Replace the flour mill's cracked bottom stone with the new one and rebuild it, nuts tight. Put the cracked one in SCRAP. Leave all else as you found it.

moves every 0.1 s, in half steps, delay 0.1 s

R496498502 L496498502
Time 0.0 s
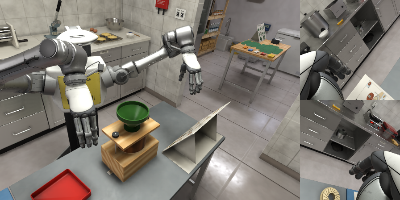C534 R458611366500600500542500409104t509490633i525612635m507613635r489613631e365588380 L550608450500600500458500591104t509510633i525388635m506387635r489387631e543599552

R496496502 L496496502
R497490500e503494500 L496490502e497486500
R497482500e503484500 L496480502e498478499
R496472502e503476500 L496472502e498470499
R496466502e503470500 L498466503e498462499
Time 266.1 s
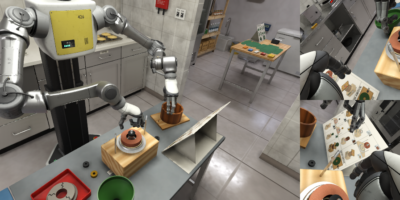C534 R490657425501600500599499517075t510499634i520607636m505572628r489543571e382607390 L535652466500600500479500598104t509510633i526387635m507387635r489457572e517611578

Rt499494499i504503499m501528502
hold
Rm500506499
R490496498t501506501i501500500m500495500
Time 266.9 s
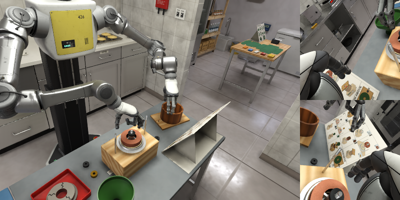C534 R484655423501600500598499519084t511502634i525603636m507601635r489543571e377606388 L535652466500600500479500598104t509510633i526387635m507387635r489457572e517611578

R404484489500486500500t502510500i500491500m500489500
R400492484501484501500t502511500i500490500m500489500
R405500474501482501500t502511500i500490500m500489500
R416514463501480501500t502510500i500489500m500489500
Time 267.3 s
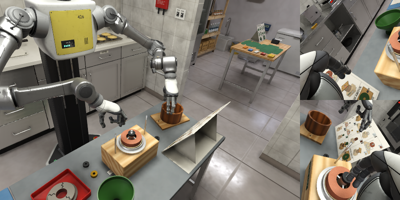C534 R465652420501600500596499529059t513514634i525591635m507586635r489543571e360601382 L535651466500600500479500598104t509510633i526387635m507387635r489457572e517611578

R429528454501480501500t501508500i500489500m500495500
R445544447500480503500t500502500i500495500m500497500
R459560442500480503500t500502500i500495500
R472574444500480500500i500499500m500498500
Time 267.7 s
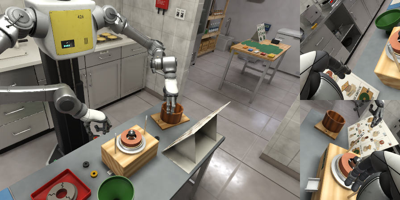C534 R451660410500600500590500543041t514522634i525580635m507579635r489543571e345592380 L535651466500600500479500598104t509510633i526387635m507387635r489457572e517611577

R483584450500480500500t500506499i500496499m500496499r500501498
R489588459500480500500t500501500i500499500m501500500r501500500
R494590467500482500500t500502500i500498500m500499500
R497594476499482501500t500498501i500500501m500502501r500500501
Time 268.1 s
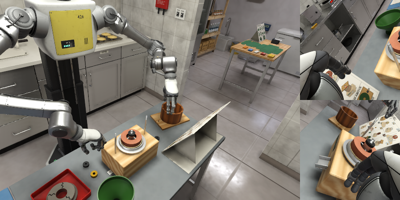C534 R448678399500600501583499555036t514525634i525577635m507576635r489543570e347593380 L535651466500600500479500598104t509510633i526387635m507387635r489457572e517611577

R498596483499482501500
R498592489499486499500t500499500i500501500m500501500e542546518
R499584493499490499500
R500566497497492500500
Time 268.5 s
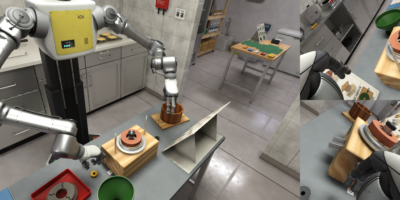C534 R448698396500600501577499564038t514524634i525577636m507578635r489544571e354602383 L535651466500600500479500598104t509510633i526387635m507387635r489457572e517611577

R499546501
R499526501
R499510501500498500500
hold
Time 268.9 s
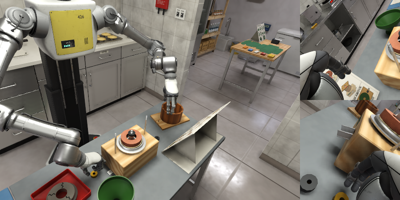C534 R448707395500600500575500566038t514524634i525578635m507578635r489544571e358608386 L535651466500600500479500598104t509510633i526387635m507387635r489457572e517611577

hold
hold
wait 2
R499496501
hold
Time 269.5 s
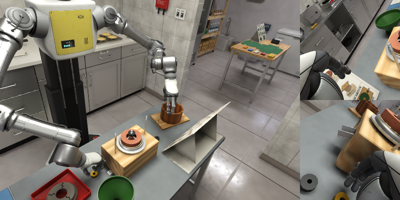C534 R448707395500600501574500567038t514524634i525578635m507578635r489544571e359609387 L535651466500600500479500598104t509510633i526387635m507387635r489457572e517611578

hold
hold
R499508501
R500520503
R500528503
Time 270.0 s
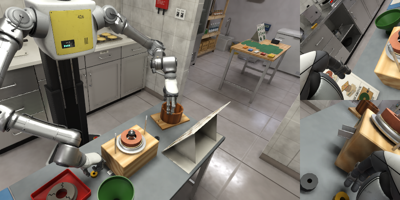C534 R448708395500600501574500567038t514524634i525578635m507578635r489544571e359609387 L535651466500600500479500598104t509510633i526387635m507387635r489457572e517611577

R499526501
R499514501
hold
R499498501
